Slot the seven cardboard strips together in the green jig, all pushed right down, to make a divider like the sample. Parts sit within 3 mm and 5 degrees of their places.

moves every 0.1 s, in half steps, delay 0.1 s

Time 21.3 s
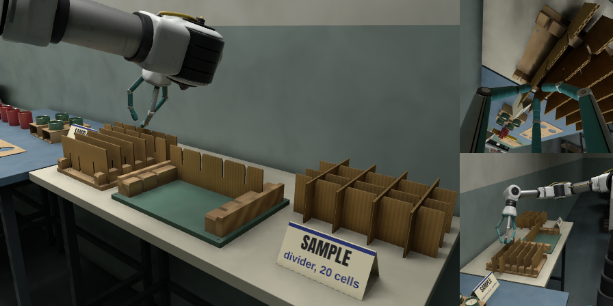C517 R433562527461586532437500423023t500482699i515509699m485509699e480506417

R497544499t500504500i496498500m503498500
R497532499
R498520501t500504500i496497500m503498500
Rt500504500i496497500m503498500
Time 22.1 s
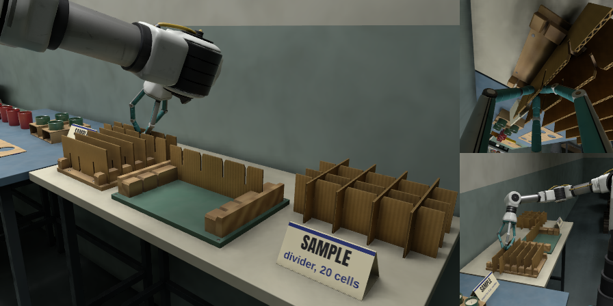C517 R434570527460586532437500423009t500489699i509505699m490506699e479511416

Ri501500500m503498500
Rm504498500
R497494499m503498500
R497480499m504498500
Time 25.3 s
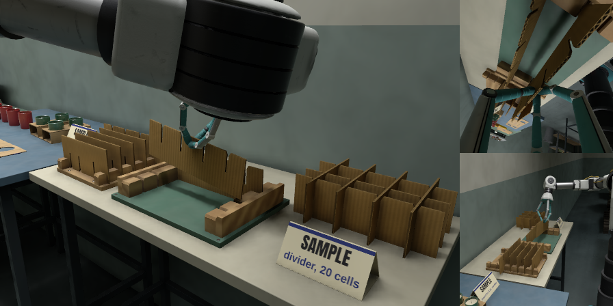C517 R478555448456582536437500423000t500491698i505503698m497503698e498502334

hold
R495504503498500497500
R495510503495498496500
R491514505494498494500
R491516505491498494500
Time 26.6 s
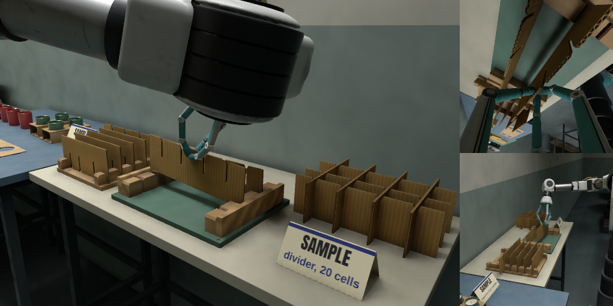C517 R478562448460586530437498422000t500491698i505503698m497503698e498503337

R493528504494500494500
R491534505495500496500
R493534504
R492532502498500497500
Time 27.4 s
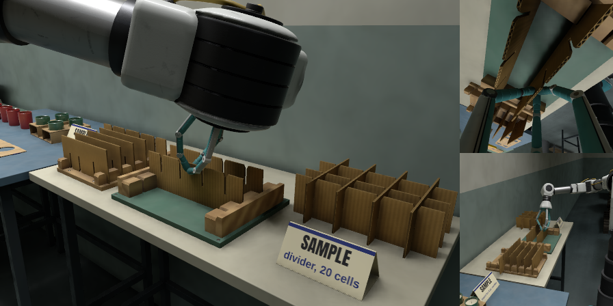C517 R477570449463589528437498422000t500491698i505503698m497503698e498506340

R497500499t500515494i480488490m519488490
R497498499t500505498i493496497m507496497
R496498498t500499500i501500500m499500500
R494496499t500499500i501501500m499501500
R494494499t500499500i501501500m499501500
R494490499t500498500i501501500m498501500
R496474498t500494500i506503500m493503500
R494456501t500492500i508504500m488505500
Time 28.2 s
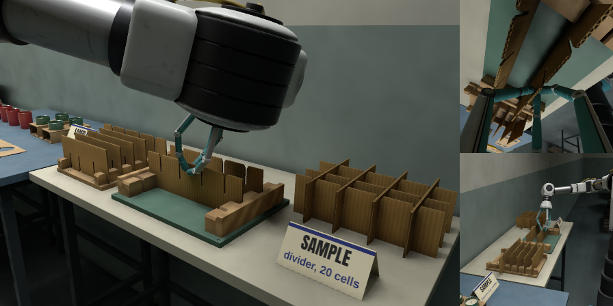C517 R477570448463589527437498422005t500488698i507505698m495504699e498505340

R488430515t500494501i507503501m491504501
R475412532t500498501i504502501
R454422563
R434446590501500502500e512498589
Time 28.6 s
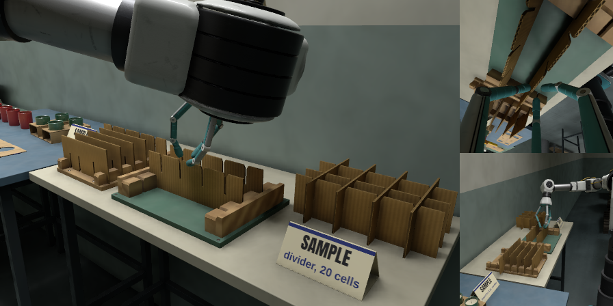C517 R476562450463589528437498422024t500481699i515508699m484509699e499503342

R418472611
R412488620503500501500
R410494624
R408496625
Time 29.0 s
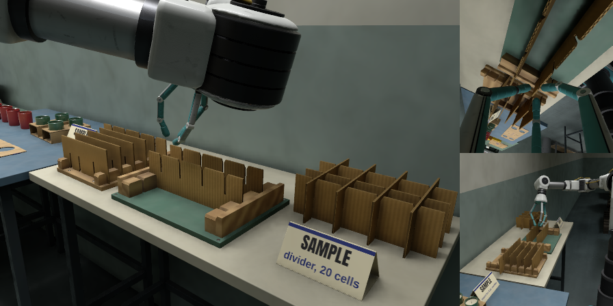C517 R467556463463589528437498422024t500481699i515509699m484509700e501504357

R408496625503502501500
R408496625
R408498625503502501500
R410498624504500500500
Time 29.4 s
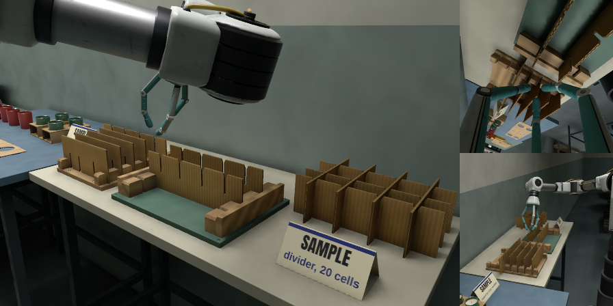C517 R452555484462588529437499422024t500481699i515509699m484509700e498506378

R410498624504500500500
R410502624
R413508617
R419516609503502501500
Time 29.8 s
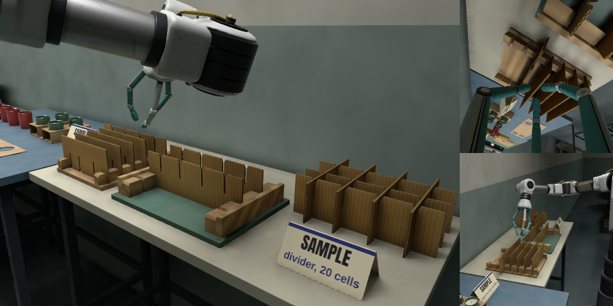C517 R440555501462588530437499422024t500481699i515509699m484509700e492506398

R438524583
R457530557
R476524529
hold
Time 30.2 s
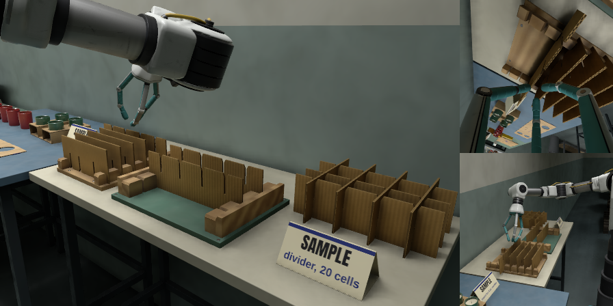C517 R428559518462587531437500422024t500481699i515509699m484509700e483507412

R495504503502500499500
hold
hold
R496512498
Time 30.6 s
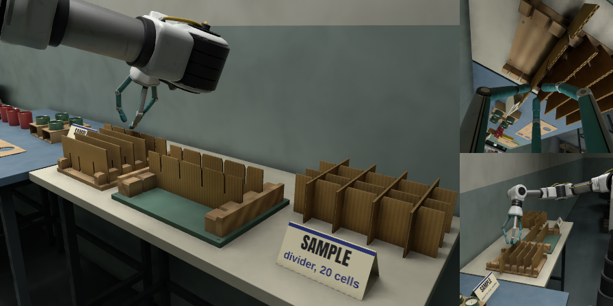C517 R427561520462587531437500422024t500481699i515509699m484509700e482508413

R495526496
R495540496
R496548498t500501501i498499500m503499500
R497542499t500504501i496498500m504497500
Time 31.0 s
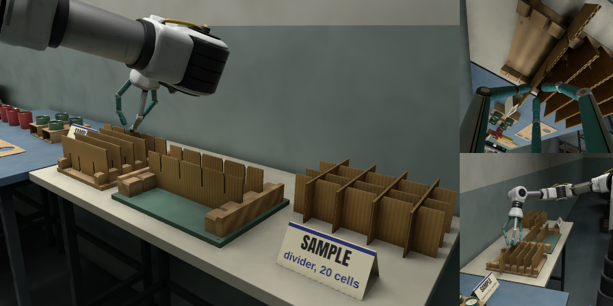C517 R427564519462587531437500422024t500481699i515509699m484509700e482510413

R498532501m504497500
R498518501t500506500i496498500m504497500
R498510501t500506500i496498500m505498500
R498504501t500506500i496498500m505498500
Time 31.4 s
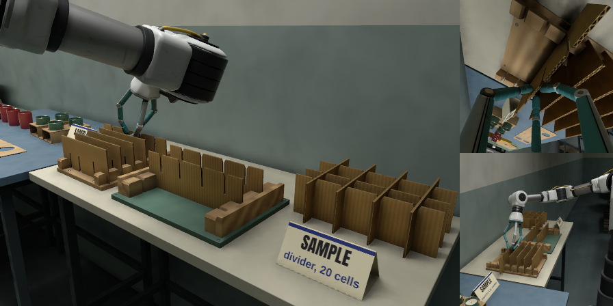C517 R427569519462587531437500422015t500485700i512507699m488506700e481513412

Rt500506500i496497500m505498500
Rt500501500i496497500m505497500
Ri500499500m505496500
Rt500507497i495496497m505496497
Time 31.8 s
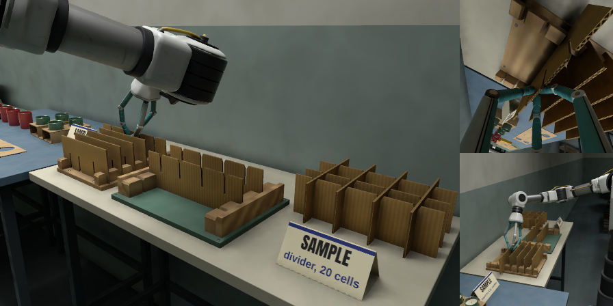C517 R427570520462587531437500422005t500491700i508505700m493505700e481513412

Rt500518493i485491492m514491492
R497496499t500525489i475485486m523485486
R497480499t500525489i473483486m526482485
R497458499i474482486
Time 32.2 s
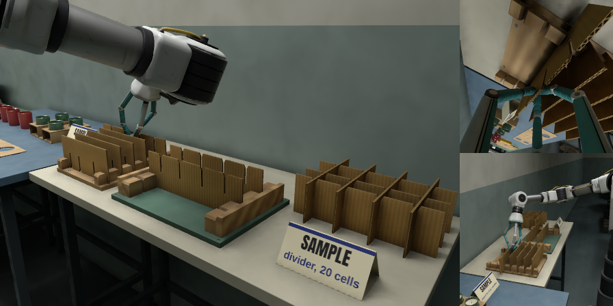C517 R427570520462587531437500422001t500493699i505505698m496505699e481513412

R497422499
R499392498i475482486m524481485
R505372485
R516370464
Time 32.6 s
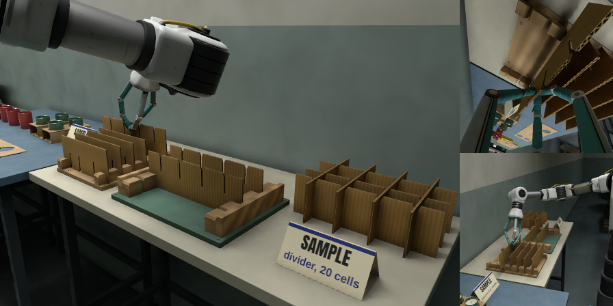C517 R427561520462587531437501423000t500493699i505504698m497505699e482509413

R533396432501500502500
R551428403
R564462378502500503500
R569478368
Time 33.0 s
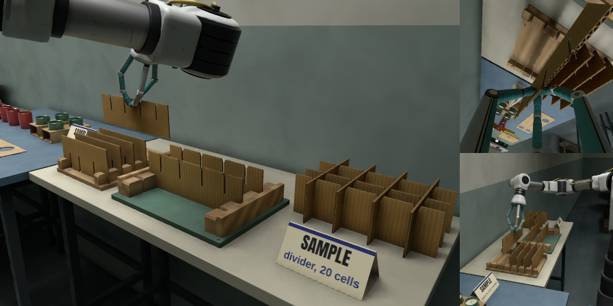C517 R432545512462587532437501423000t500493699i505504698m497504698e488501407

R571490364502498503500i476481487m524480486
R570494363
R571496364
R570496363499498503500
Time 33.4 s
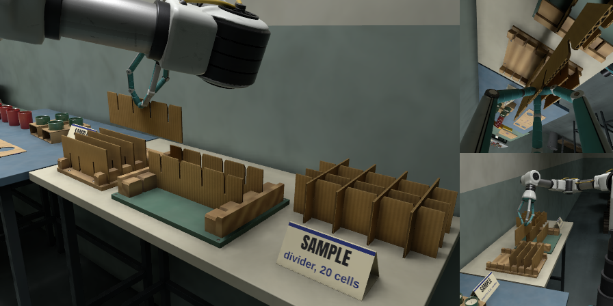C517 R443542492461586534437501423000t500493699i505504698m497504699e497503386

R571494364500500504500
R570496363e511492338
R571494364502500503500i476481486m523479486e502484339
R571496364e493478340
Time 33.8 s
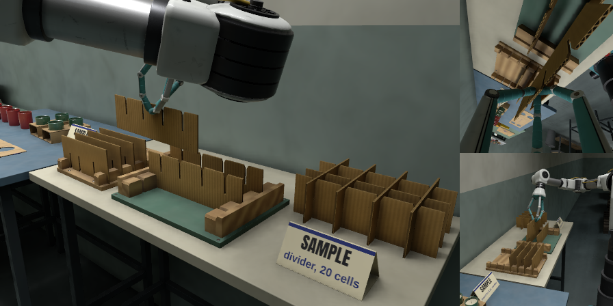C517 R453542473459585534437501423000t500493699i505504698m497504699e501503362

R570500365
R567510369501498502500
R557538390
R543564417
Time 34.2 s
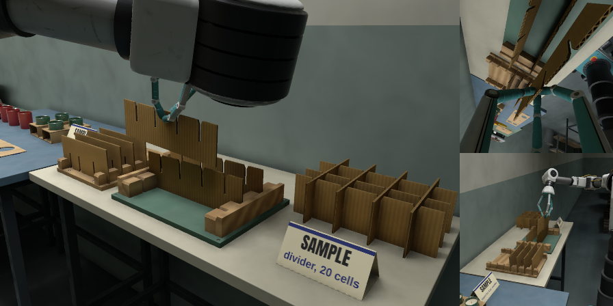C517 R464542453458584535437501423000t500493699i505504698m497504699e499499338

R525576449
R510568475498500501500
R503544489
hold
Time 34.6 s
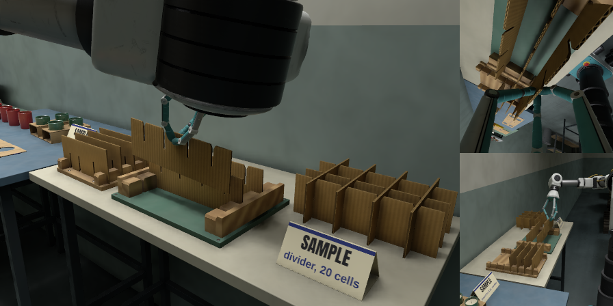C517 R471552439457583535437501422000t500493699i505504698m497504699e496499326

R497508499t500523491i477480486m522478486
hold
hold
hold
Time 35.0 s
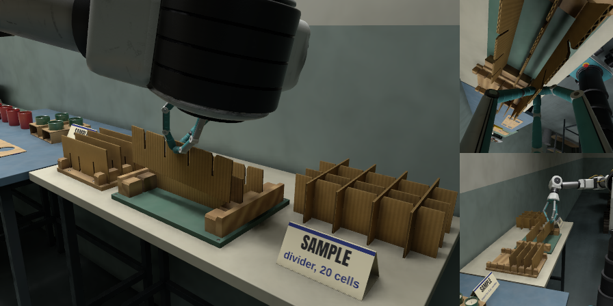C517 R471555439457583535437500422000t500492699i505503698m497503699e495500326

R497504502500504500500
R495508503498506501500
R495514503
R497518502
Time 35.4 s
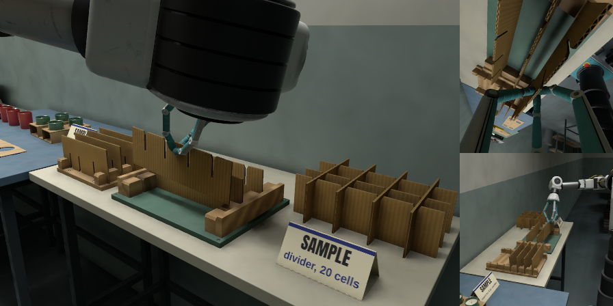C517 R471556439458583535436500423000t500492699i505503698m497503699e495500325

R496524500
R497526499t500524490m521479487
R499522498499500498500
R501516497498500497500
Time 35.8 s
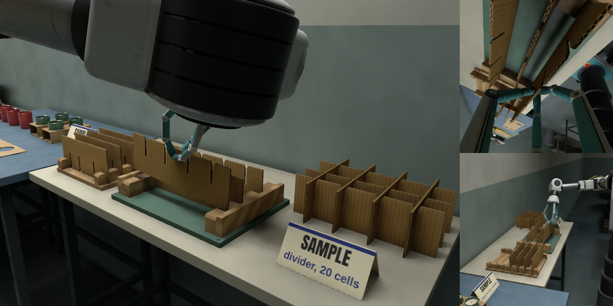C517 R471559439457583535435499424000t500492699i505503698m497503699e495501325

R499512498497500495500
R497512499497500495500
R495516503496500493500
R493522504496500493500
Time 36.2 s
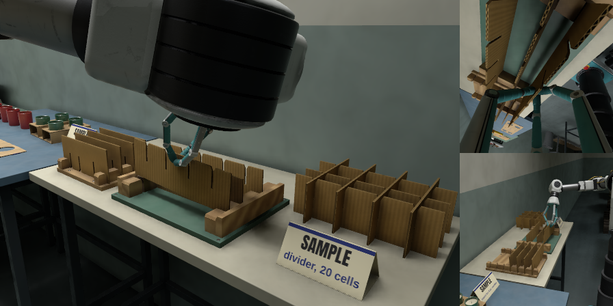C517 R471562439459585534435499424000t500492699i505503698m497503699e495502326

R493528504494500494500i478481487m520478486
R492532502
R492534502497500495500
R492532502
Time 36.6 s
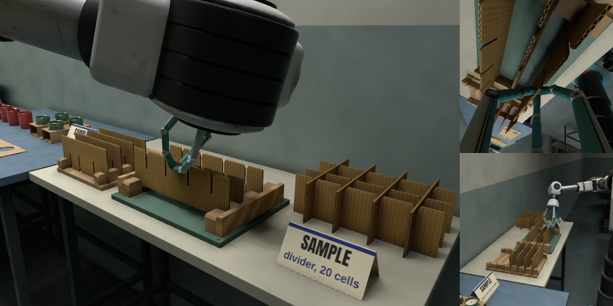C517 R471566440461586532435499424000t500492699i505503698m496503699e495503328

R495522503
hold
hold
R497500499
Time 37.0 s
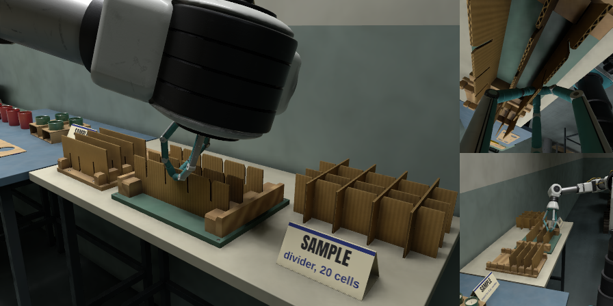C517 R470570440463587531435500424000t500492699i505503698m496503699e495505329

hold
Ri479480487m519478487
Rt500519492i484485491m516485491
Rt500507498i495495498m505494498
R497498499t500499500i501500500m499500500
R496498498t500499500i501501500m499501500
R494496499t500499500i501501500m499501500
R494494499t500499500i502501500m498501500
R494490499t500495500i505502500m493503500
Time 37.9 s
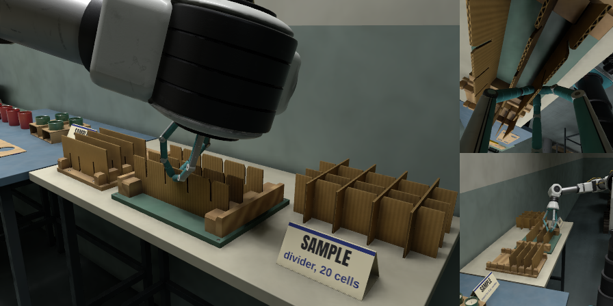C517 R470570440463587531435500424004t500489700i506505699m495505699e495504328

R494474499t500490499i508504500m489505499
R494456501t500493500i507504501m491504500
R483428511t500497500
R465412524i502501501m499500501e512480523
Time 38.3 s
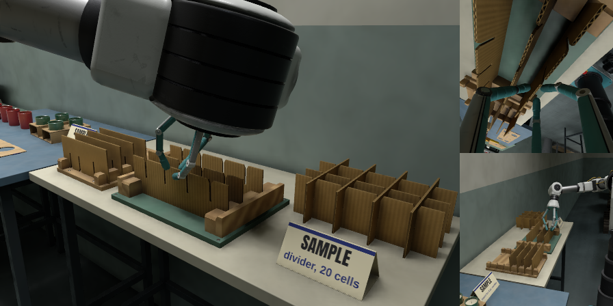C517 R470567440463587531435500424023t500481699i514509699m484509699e495504328

R432422546t500501500e517492551
R405446568499500498500i501500500e521506579
R385472580e519520603
R376486588e515526620
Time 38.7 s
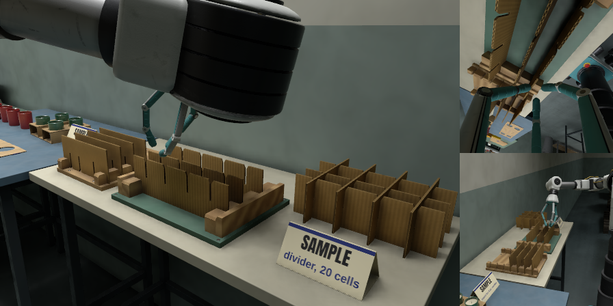C517 R460556447463587531435500424024t500482700i515509700m484509700e498502335

R371492589499498498500
R370496590499498498500
R370496590
R371496589499498498500
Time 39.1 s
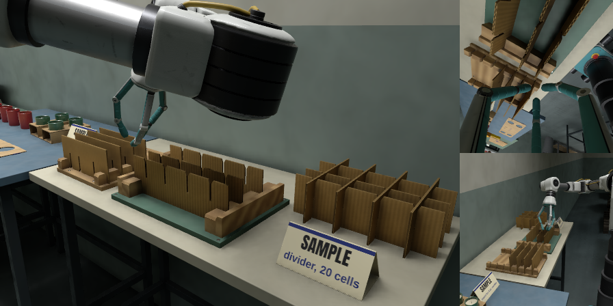C517 R444555459464588530436500423024t500482700i516509700m484509700e500506355

R371496589
R371498589
R371498591501500497500
R372500590
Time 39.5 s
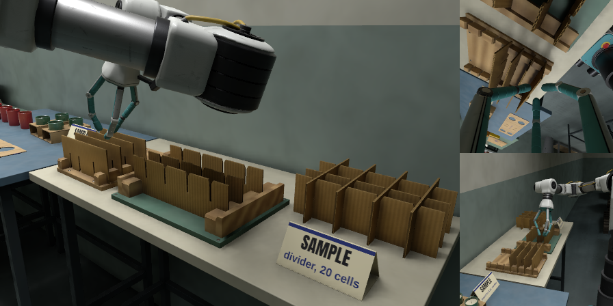C517 R423555474464589529436500423024t500482700i516509700m484509700e497509378

R377508586501500497500
R386516578e443504617
R412526559499498498500
R440528540
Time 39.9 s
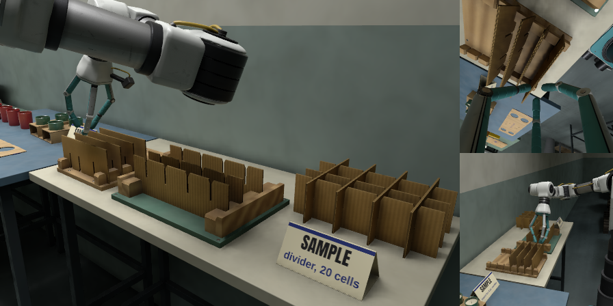C517 R404557487465589529436500423024t500482700i516509700m484509700e489511400

R466522521
R484514508
hold
hold
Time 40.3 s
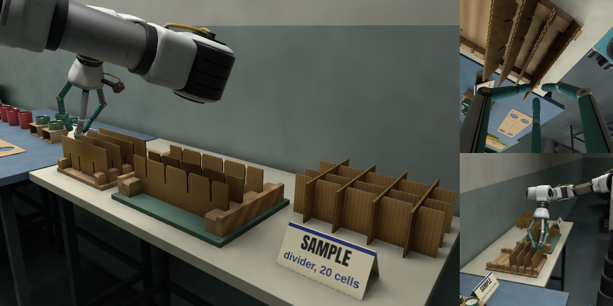C517 R399560491465589528437500422024t500482700i516509700m484509700e485512408

hold
hold
R497512499
R496526498
R496540498
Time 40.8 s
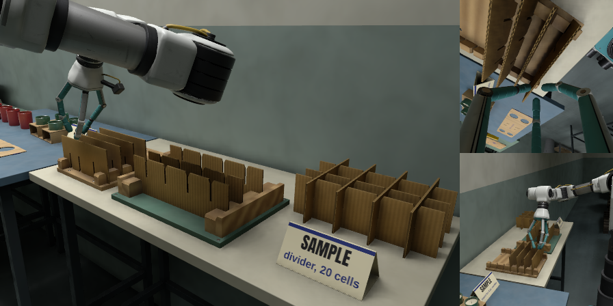C517 R399561491465589528437500422024t500482700i516509700m484509700e485512408

R496546498t500503500i497499500m503499500
R497542499t500505500i495497500m505497500
R497532499t500505500
R498520501t500505500i495497500m505497500
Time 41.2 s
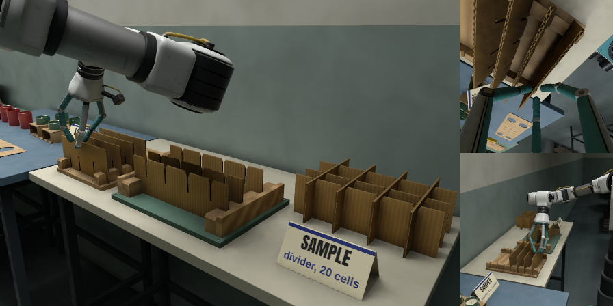C517 R399568491465589528437500422016t500485700i512507700m488507700e484515406

R499510503t500505500i495497500m505497500
Rt500505500i495497500m505497500
Rt500505500i495497500m505497500
Rt500500499i500499500m505497500
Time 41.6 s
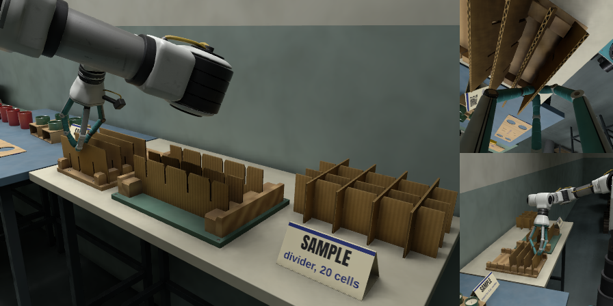C517 R399570491465589528437500422005t500490700i507505700m493505700e484517406

Rt500505498i495496497m505496497
Rt500514494i484490492m515490492
Rt500523491i474485487m523485487
R497496499t500525489i472483485m526483485
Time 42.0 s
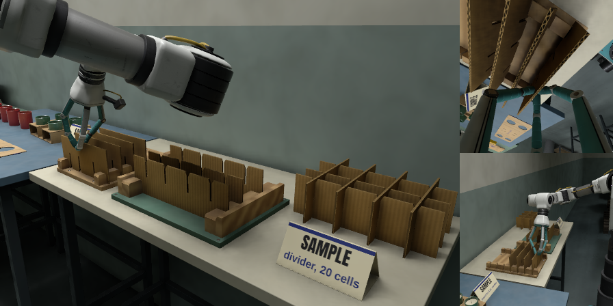C517 R399570491465589528437500422001t500491699i505504699m496504699e484517406

R497480499t500523490i474483485
R497460499
R498426501t500522491
R498396501i474482486m525482486
